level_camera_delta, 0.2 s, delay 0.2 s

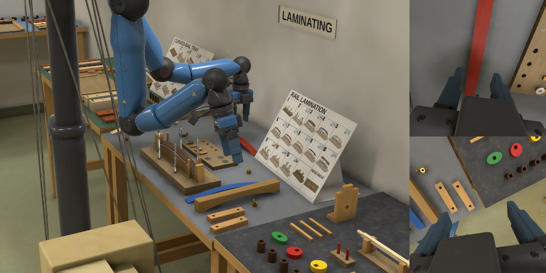R 87 683 1618, 24 96 -12, 22 -17 -96, 94. L 148 822 2326, -1 100 0, -89 -1 -46, 47. Base. Camera 935, 0 36 93, 100 -1 0

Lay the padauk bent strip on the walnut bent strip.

R500500500 L504500504501500499500 B500500500
